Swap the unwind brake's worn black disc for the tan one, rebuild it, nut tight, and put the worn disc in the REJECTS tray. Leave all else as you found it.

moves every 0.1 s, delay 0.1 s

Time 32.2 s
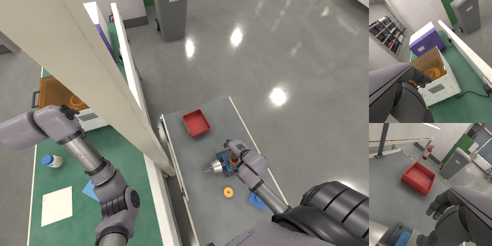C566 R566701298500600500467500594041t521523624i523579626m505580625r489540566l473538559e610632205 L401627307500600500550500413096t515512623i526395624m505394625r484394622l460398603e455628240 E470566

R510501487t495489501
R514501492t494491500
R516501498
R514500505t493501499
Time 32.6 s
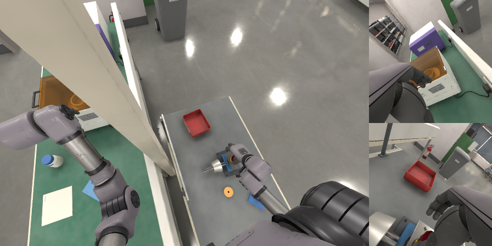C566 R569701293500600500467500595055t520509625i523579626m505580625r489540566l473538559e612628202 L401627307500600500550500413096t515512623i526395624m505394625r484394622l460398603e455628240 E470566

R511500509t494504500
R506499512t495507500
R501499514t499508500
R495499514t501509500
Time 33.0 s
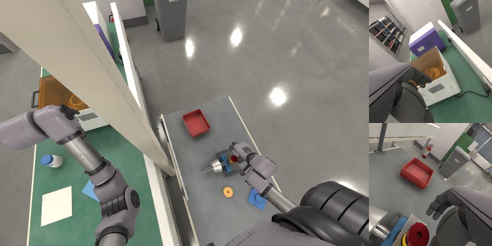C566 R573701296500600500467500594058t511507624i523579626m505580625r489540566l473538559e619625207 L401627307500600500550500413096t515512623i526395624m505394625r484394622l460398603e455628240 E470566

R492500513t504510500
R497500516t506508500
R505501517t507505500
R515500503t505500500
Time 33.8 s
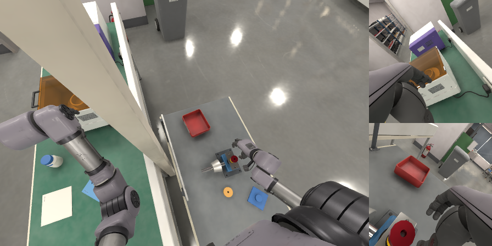C566 R578701298500600500467500594049t516515625i523579626m505580625r489540566l473538559e626621211 L401627307500600500550500413096t515512623i526395624m505394625r484394622l460398603e455628240 E470566

R479499480
R483499490
hold
R500500500
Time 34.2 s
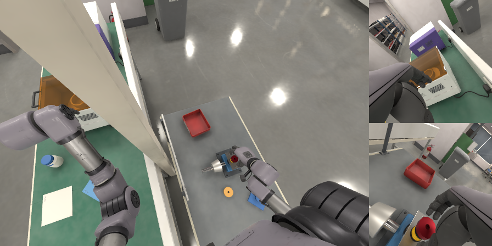C566 R572701289500600500467500594050t515514625i523579626m505580625r489540566l473538559e617623200 L401627307500600500550500413096t515512623i526395624m505394625r484394622l460398603e455628240 E470566

hold
hold
Rt500502500i500498500m500498500
Rt500506500i499494500m500495500
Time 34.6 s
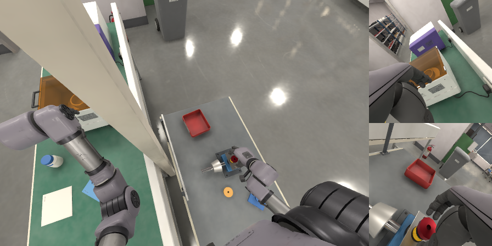C566 R572701289500600500467500594050t515514625i523579626m505580625r489540566l473538559e616623199 L401627307500600500550500413096t515512623i526395624m505394625r484394622l460398603e455628240 E470566

Rt500509500i499491500m500492500
Rt500511500i499494500m500490500
Rt500505500i499494500m500495500
Rt500500499i500498500m500495500
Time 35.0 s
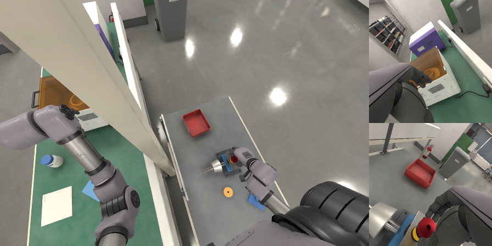C566 R572701289500600500467500594035t515522625i523572626m505572625r489540566l473538559e616623199 L401627307500600500550500413096t515512623i526395624m505394625r484394622l460398603e455628240 E470566

Rt501515496i499490498m500494498r500500499l500500499
Rt503531489i499484495m500487495r500500497l500500497
R500500500500496500500t504539484i498480493m500484492
R500500500500477500500t504536486m500484493r500500497
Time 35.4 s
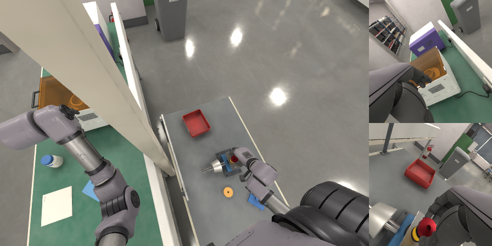C566 R572701289500600500467500594030t515524624i522570626m505569625r489540565l473538558e616623199 L401627307500600500550500413096t515512623i526395624m505394625r484394622l460398603e455628240 E470566

R501500500500457500500t504533488i499482495m500485494r500500497l500500498
R502499501500447500500t503526492i499485496m500488496l500500498
R501499500500446500500t503528491m500487496r500500497l500500498
R500499500499445500500r500501497l500501498
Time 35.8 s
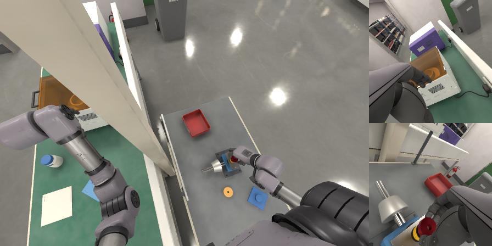C566 R572701289501600500425500566029t515525624i522569625m505569625r489540561l473538555e632616215 L401627307500600500550500413096t515512623i526395624m505394625r484394622l460398603e455628240 E470566

R500499501499446500500t502524493i499486496m500489496l500501498
R500499501499444500500t502522494i499487497r500501498l500501498
R500498500499444501500t502521494i499488497m500490497r500501498l500501498
R500498500499444501500t502520494m500491497
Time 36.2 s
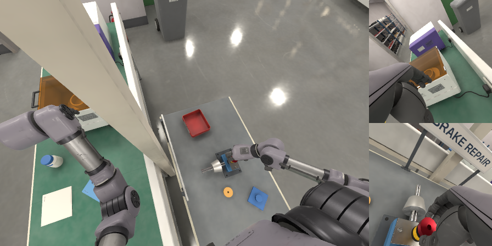C566 R572701289501600501400501493030t515525624i522570625m505569625r488541558l473539553e641608243 L401627307500600500550500413096t515512623i526395624m505394625r484394622l460398603e455628240 E470566

R500498501499444500500t502521494r500501499l500501499
R499498500499457500500t502523493i499487496m500489496l500501499
R499497500499473499500t503526492i499485496m500488495
R500498500499487499500
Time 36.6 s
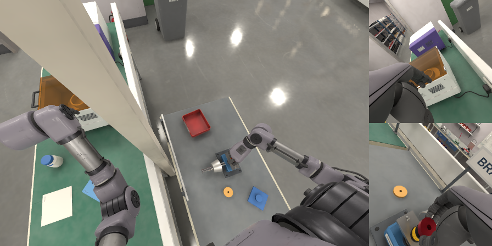C566 R572700289499600501431500428030t515524624i522570625m505569625r488543556l472540551e631622248 L401627307500600500550500413096t515512623i526395624m505394625r484394622l460398603e455628240 E470566

R500499500t503525492i499486496m500489496
Rt502519495i499489498m500492498
hold
R500499501i499489497m500491497
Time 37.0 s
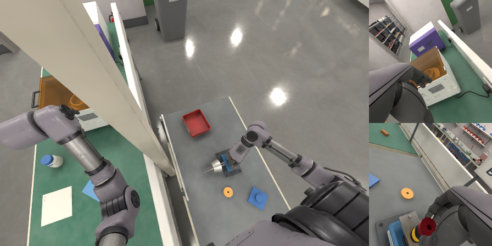C566 R572699289500600500440500420030t515524624i522569625m505569625r488543556l472540551e627625248 L401627307500600500550500413096t515512623i526395624m505394625r484394622l460398603e455628240 E470566

R498490502500503500500m500491497
R495479503500506500500t501518496i499489497m500492497
R482483511500509500500
R465497520500511500500t501519495m500492497
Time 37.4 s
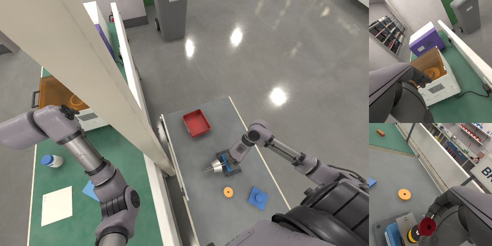C566 R571695289500600500437500423030t515524624i522569625m505569625r488543556l472540551e631621251 L401627307500600500550500413096t515512623i526395624m505394625r484394622l460398603e455628240 E470566

R453506524500512501500t502519495
R453508526500512500500t502522494i499488497m500491497
R456511526500512500500t502520494i499489497
R456516526500513500500
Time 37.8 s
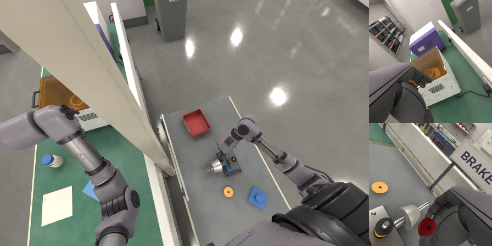C566 R555696299500600500425500434030t515524624i522569625m505569625r488543556l472540551e613637250 L401627307500600500550500413096t515512623i526395624m505394625r484394622l460398603e455628240 E470566

R463527521500515500500t503523494i499488497m500490497
R473538516501515500500t503526492i499486497m500488496
R485547508501514500500t503529490i499484496m500487495
R495551503501513499500t503528491
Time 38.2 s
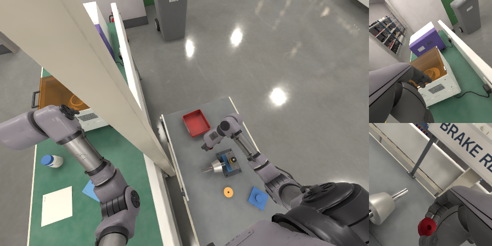C566 R539706308500600499413499451030t515525624i522569625m505569625r488543556l472540551e591647251 L401627307500600500550500413096t515512623i526395624m505394625r484394622l460398603e455628240 E470566

R500546500501511499500t503527492i499485496
R502537499501508500500t503525492i499486496m500488496
R502526500t502524493i499487496m500489496
R502518500501502500500t502522494i499488497m500490497
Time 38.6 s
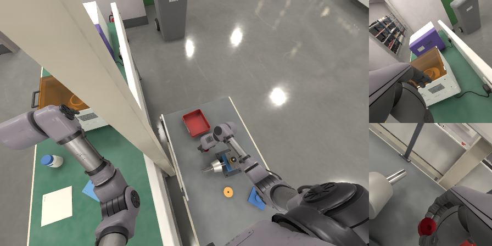C566 R537725309500600499406500465029t515525624i522569626m505569625r488543556l472540551e584648250 L401627307500600500550500413096t515512623i526395624m505394625r484394622l460398603e455628240 E470566

R501510500t502519495i499489497m500492497
Rt501514497i499492498m500494498
Rt501515496
Rt502519495i499489497m500492497
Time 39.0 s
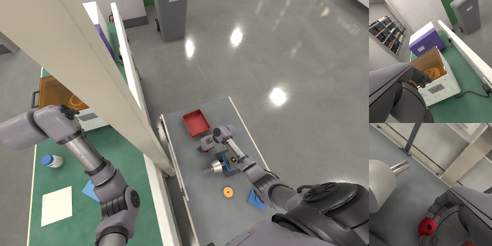C566 R538730309500600500406500467030t515524624i522569625m505569625r488543556l472540551e583649251 L401627307500600500550500413096t515512623i526395624m505394625r484394622l460398603e455628240 E470566

hold
R501501500t501508498i500496499m500497499
R501500500t500499500i500501500m500501500
hold
Rt500499500i500501500m500501500
Ri500501500m500501500
R500499500t500498500i500502500m500502500
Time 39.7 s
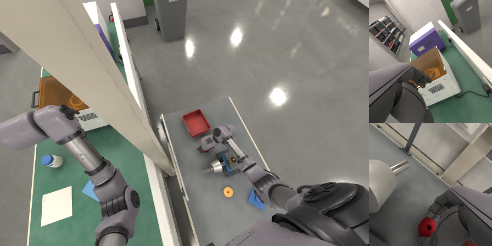C566 R538730309500600500406500467034t515522624i523571625m505571625r488543556l472540551e583649251 L401627307500600500550500413096t515512623i526395624m505394625r484394622l460398603e455628240 E470566

R500498500t500494500i501506500m500506500r500499502l500499502
R500496500i500505500r500499505l500499504
R500488499t500497500i500503500m500503500r500497506l500499504
R500478500501501500500r500498506l500499505
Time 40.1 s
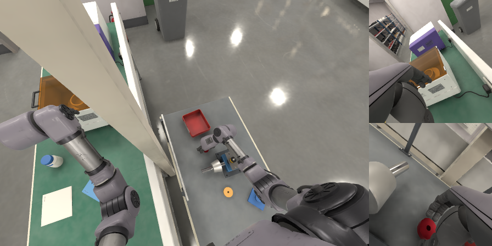C566 R538728309500600500406500467044t515517624i523577625m505576625r488542559l473539553e583649250 L401627307500600500550500413096t515512623i526395624m505394625r484394622l460398603e455628240 E470566

R500471500503507498500r500499505l500499504
R500468499505514497500l500499504
R499466498507517497500r500500502
R500467498508518497500r500500501
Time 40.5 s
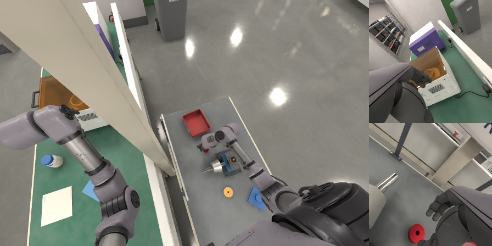C566 R538716309503600505402504480044t515517624i523577625m505576625r489540565l473538559e589648244 L401627307500600500550500413096t515512623i526395624m505394625r484394622l460398603e455628240 E470566

R501468498508518497500
R503470496509518497500
R506474494510517497500
R510477491510516497500
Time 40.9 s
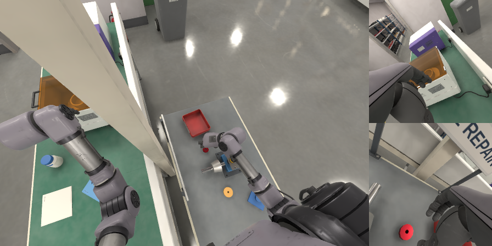C566 R539702308511598516401510507044t515517624i523577625m505576625r489540566l473538559e591647231 L401627307500600500550500413096t515512623i526395624m505394625r484394622l460398603e455628240 E470566

R515482488511515496500
R519487487512514496500
R523492484512513496500
R527495482513512496500
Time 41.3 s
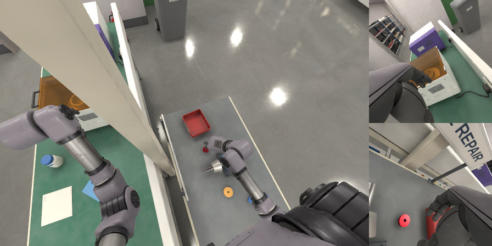C566 R546695303520594528405511530044t515517624i523577625m505576625r489540566l473538559e591644213 L401627307500600500550500413096t515512623i526395624m505394625r484394622l460398603e455628240 E470566

R529498480514511495500
R529499479515510494500
R529499480516509494500
R530499480516509494500
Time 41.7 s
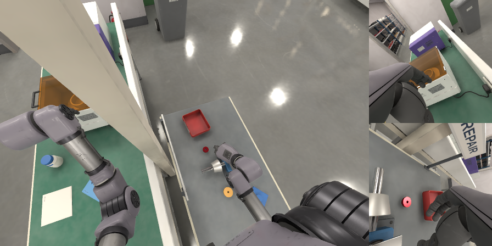C566 R559693296532585542412509547044t515517624i523577625m505576625r489540566l473538559e591634194 L401627307500600500550500413096t515512623i526395624m505394625r484394622l460398603e455628240 E470566

R525499484514507495500
R518499488511504496500
R512500492508503497500
R509501494506502498500
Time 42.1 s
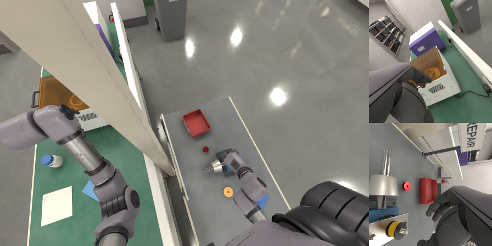C566 R569692290541574554417506556044t515517624i523577625m505576625r489540566l473538559e595624183 L401627307500600500550500413096t515512623i526395624m505394625r484394622l460398603e455628240 E470566

R506505495507502498500
R505509496508503498500
R502515498508503498500
R500520499508502498500
